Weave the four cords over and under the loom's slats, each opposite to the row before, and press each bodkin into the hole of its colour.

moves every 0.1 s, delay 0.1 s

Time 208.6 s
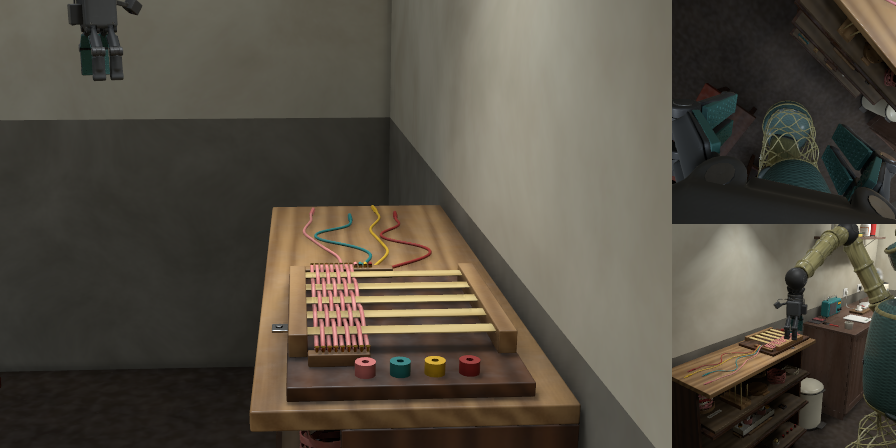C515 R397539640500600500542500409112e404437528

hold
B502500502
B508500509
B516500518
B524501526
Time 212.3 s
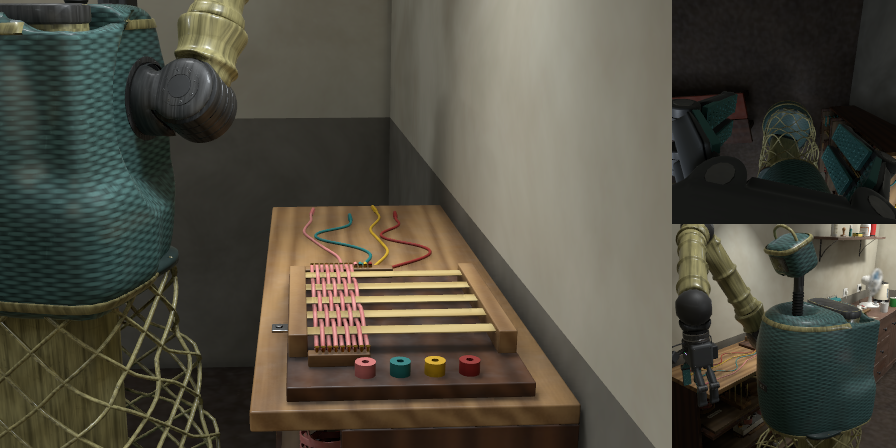C515 R375539777501600500595500467112e459437706

B500501445
R500500499 B500501441
B500501437
B501501433
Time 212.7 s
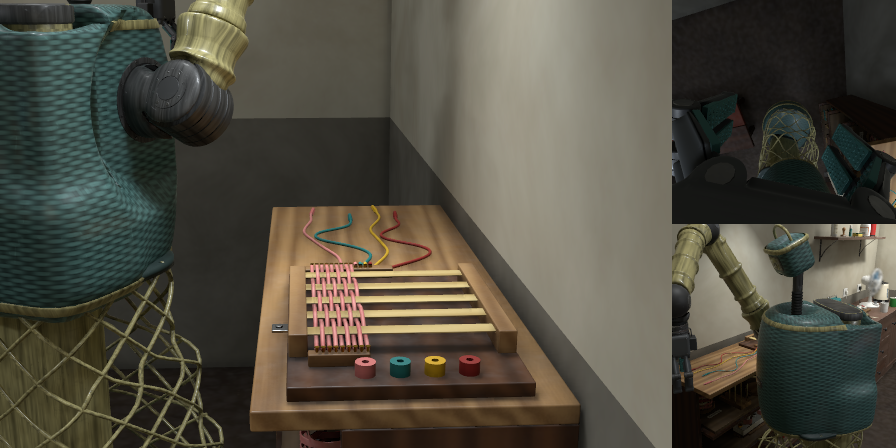C515 R398539775500600500587500451112e469437691

R500500500 B501501429
B501501425
B501501423
B501501421
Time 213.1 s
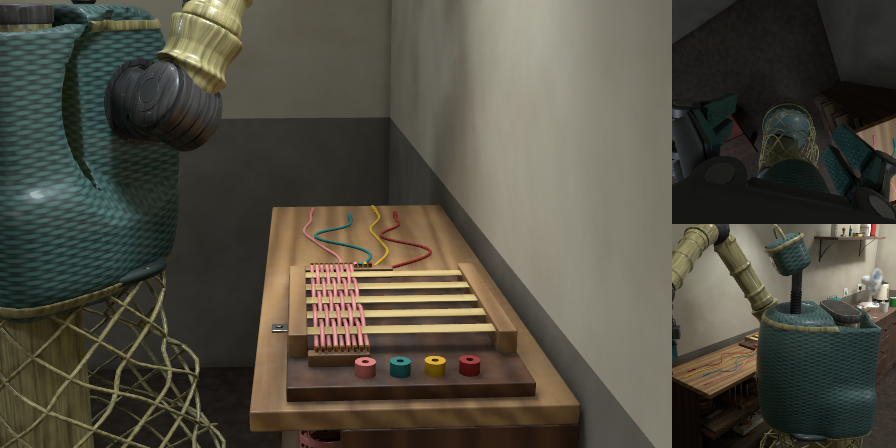C515 R428539767500600500574500433112e477437670

B501501420
B501501418
B501501417
B501501417
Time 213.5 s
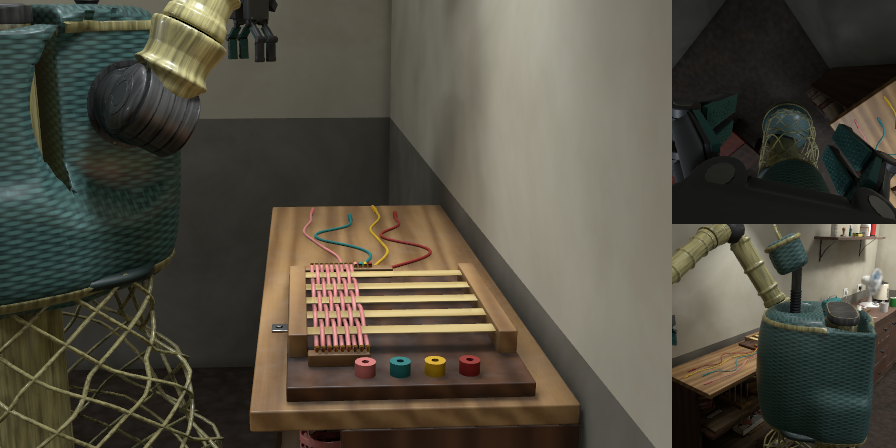C515 R458539751500600500555500417112e481437645

B501501417
R500500500 B501501417
B501501418
B501502419
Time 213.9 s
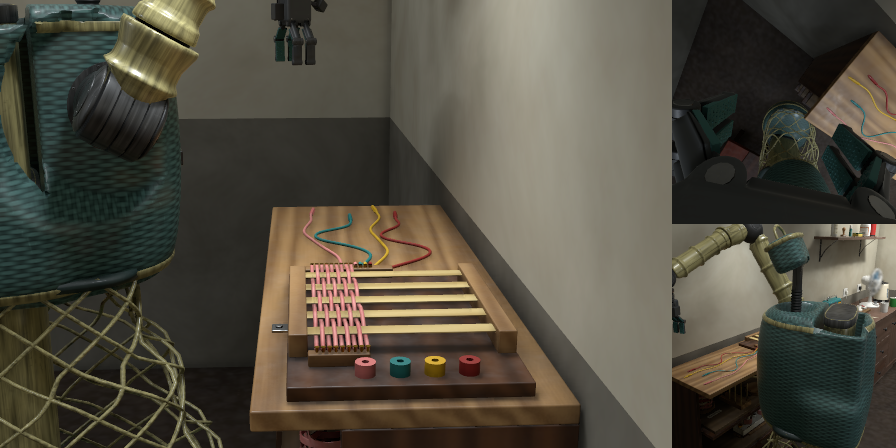C515 R483539727500600500532500405112e479437619

B501502421
B502502423
B502502425
B501502427
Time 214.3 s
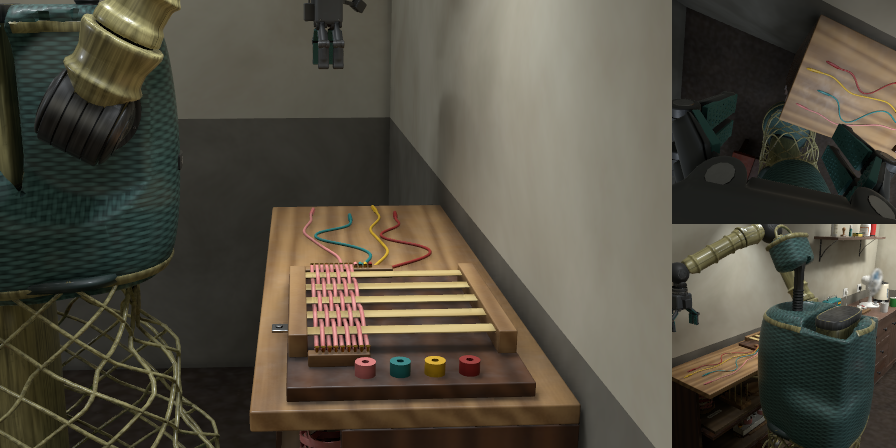C515 R500539700500600500509500400112e470437595

R499499500 B501502432
B501502437
B501502440
B502502444
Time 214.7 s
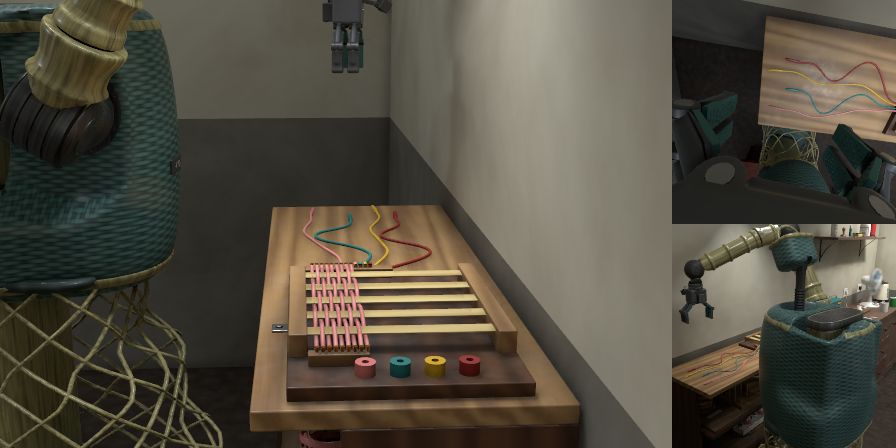C515 R509539673500600500488500401112e458437576

B501502448
R500500501 B501502453
B501502460
B500502464
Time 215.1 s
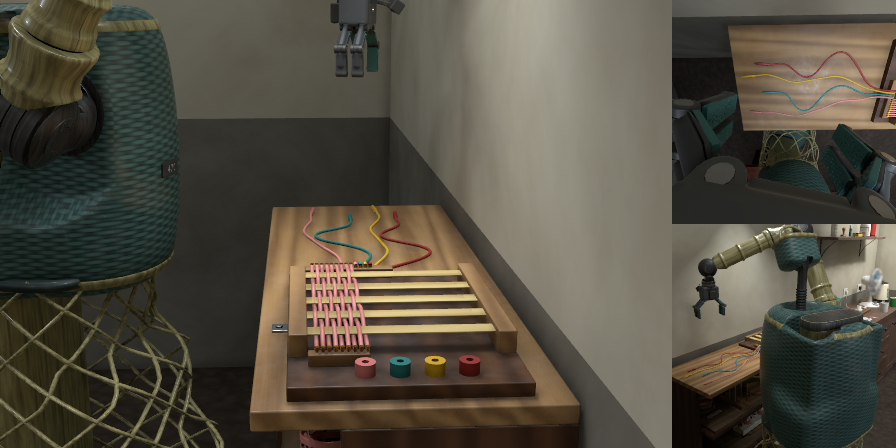C515 R513538653500600500473500404112e447437565

B500502470
B501502477
B501502482
R501501502 B500502487
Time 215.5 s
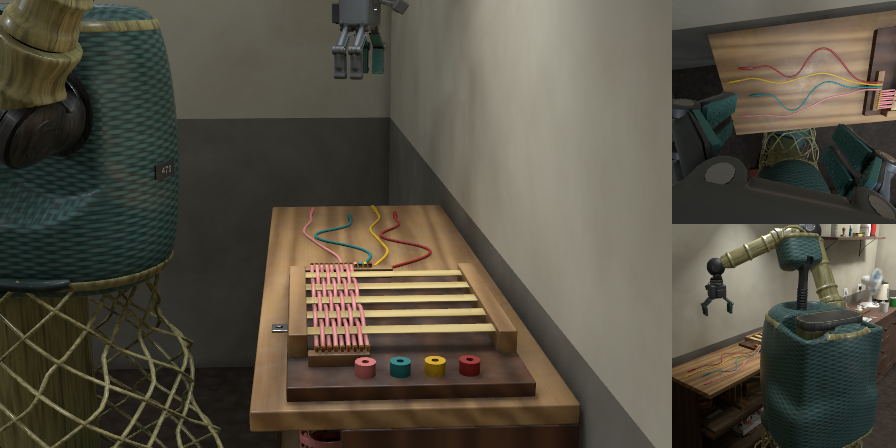C515 R513539641500600500464500407112e439437559

B500502494
hold
hold
hold
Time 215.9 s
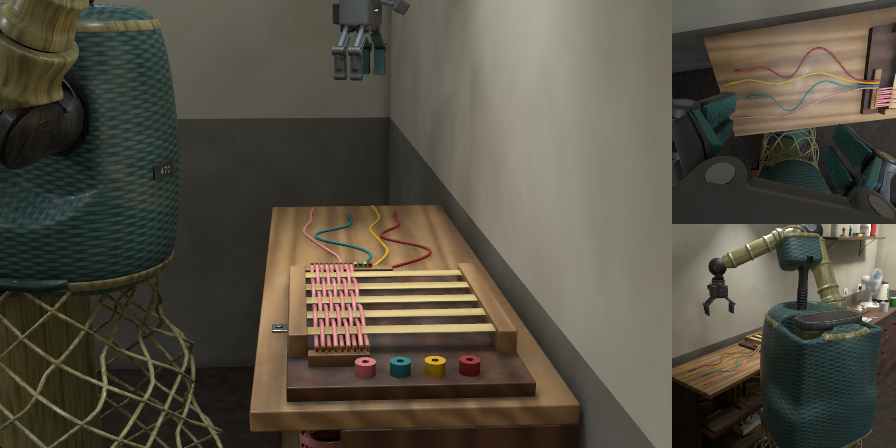C515 R514539639500600500463500407112e437437558

hold
B500500502
B500500512
B500500525
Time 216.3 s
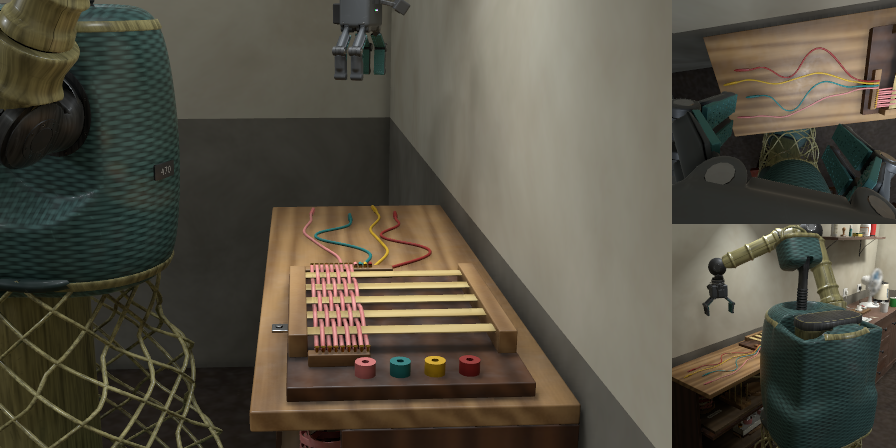C515 R514539640500600500463500407112e438437558

R500500502 B499500531
B499500524
hold
R500500498
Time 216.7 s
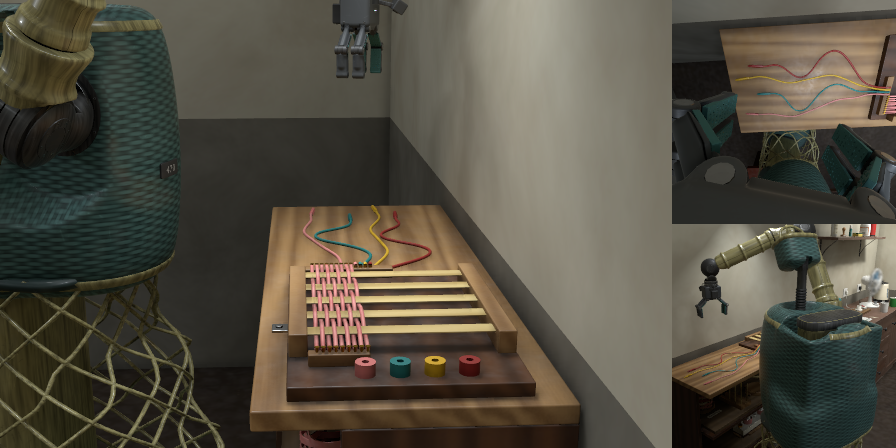C515 R513539651500600499471499404112e444437563

hold
R500500500
hold
hold
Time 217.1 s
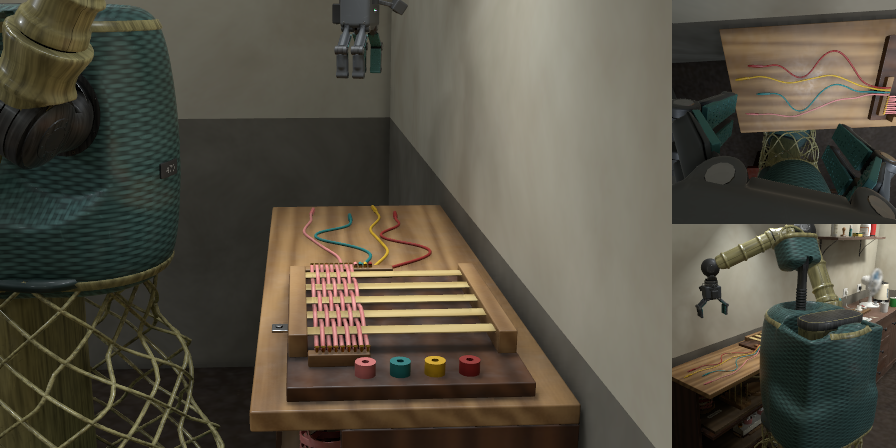C515 R514539650500600499470500404112e444437563

hold
hold
hold
Re498503499
R500499500e497506499
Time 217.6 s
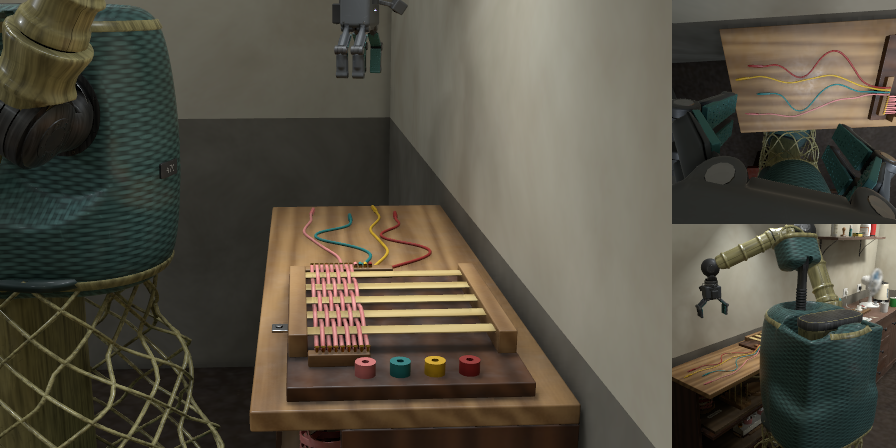C515 R513539650500600499470500404112e444437563

Re497508499
Re497508498
Re496510498
Re495512499
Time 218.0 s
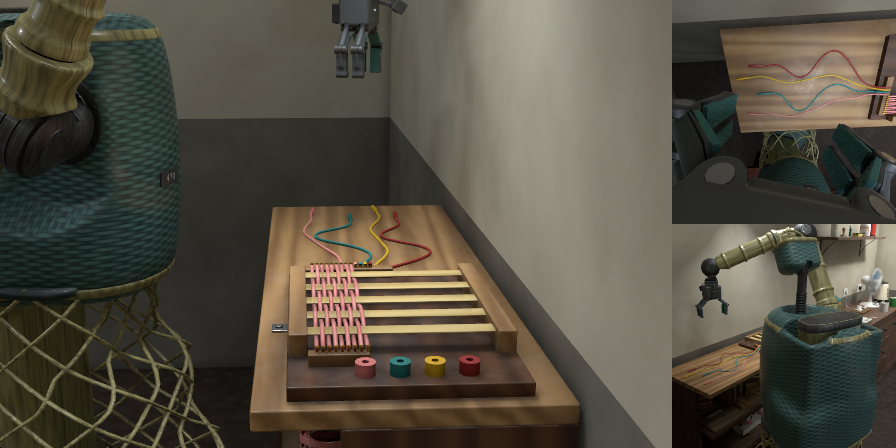C515 R513539650500600500470500404112e443440562

Re495514498
Re495515498
R500499500e494516499
Re494517499
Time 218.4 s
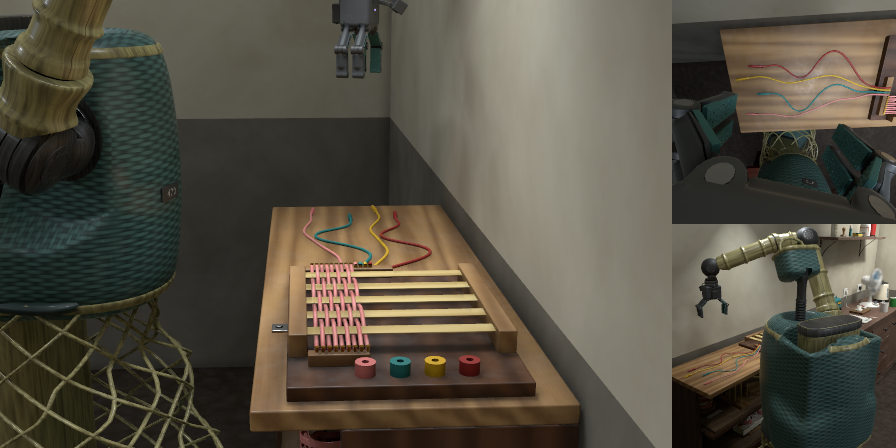C515 R514539650500600500470500404112e440446561

Re494517499
Re494517500
Re495518500
Re495518500
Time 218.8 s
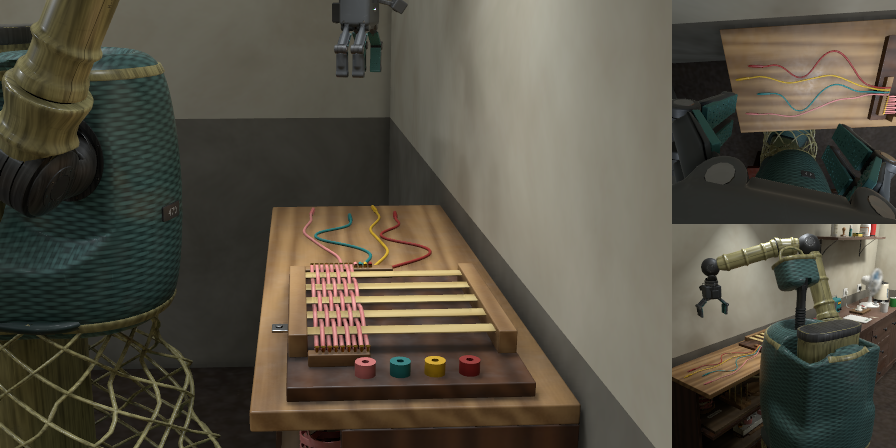C515 R513538650500600500470500405112e438454561

Re495518500
Re495518500
Re495518500
Re496518501
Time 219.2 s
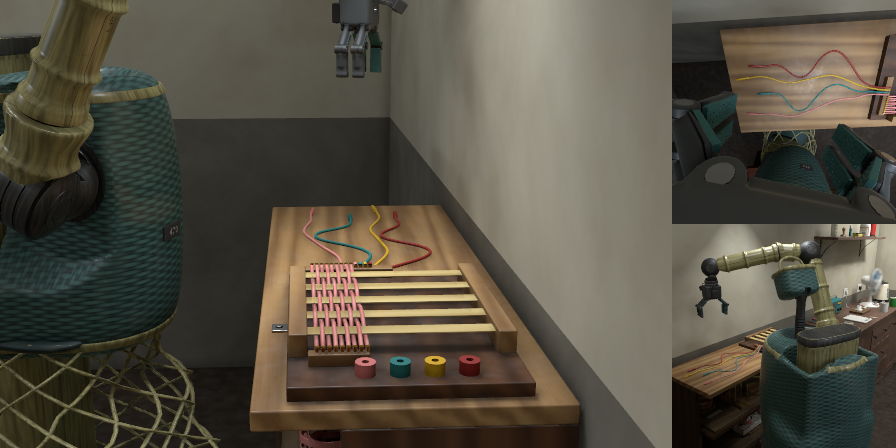C515 R514538650500600500470500405112e435462561

Re496518501
Re496518501
R499501500e496518501
Re497517501
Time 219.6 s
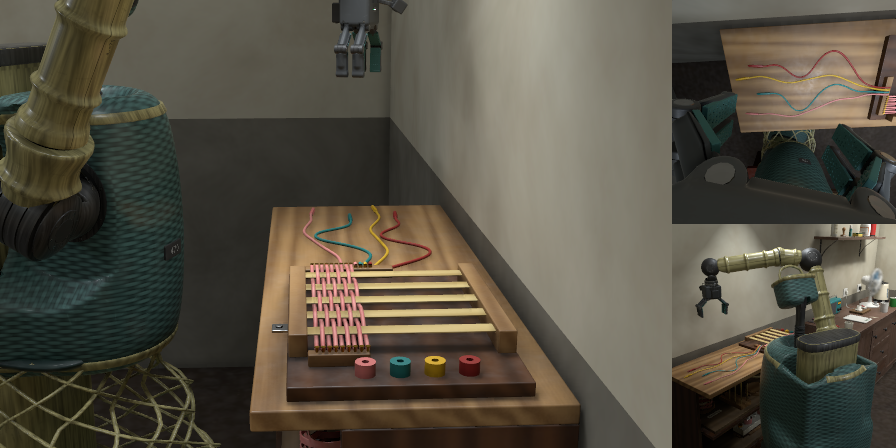C515 R514538650500600500470500405112e434470561

Re498515502
Re498512502
Re499509501
Re499507501
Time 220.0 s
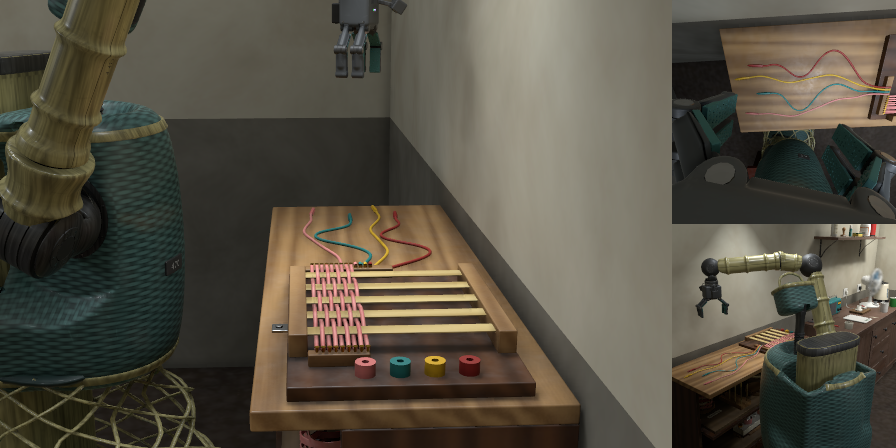C515 R513539650500600499470500405112e432477562

hold
Re500504501
hold
R500501500
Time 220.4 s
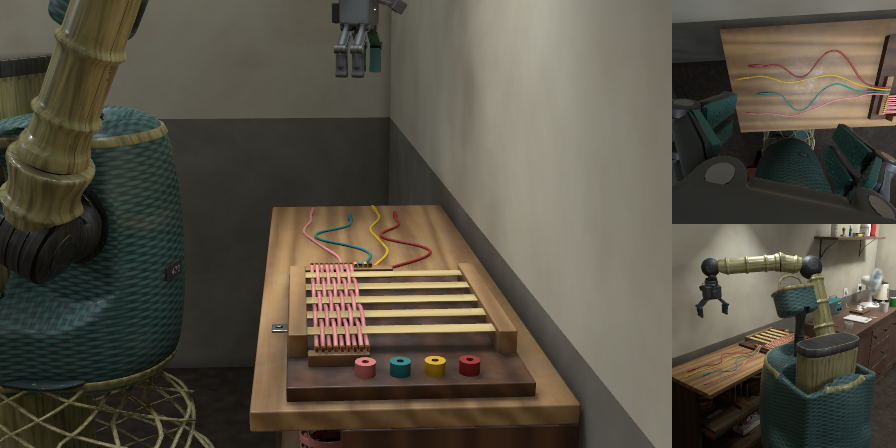C515 R513539650500600499470500405112e432479562

hold
hold
R495511505500507500460
R490522511500516499460e490494511
R485532518499524498460e497497508
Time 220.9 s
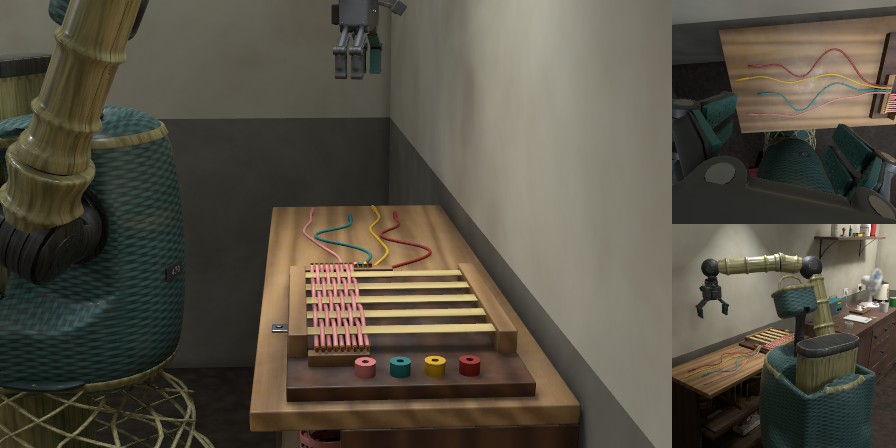C515 R513541651500600500466500406111e431479563

R481539521499529498460e505501505
R480542521499531499460e506502508
R479542522499532499465e504500515
R478543523499532499500e505500518
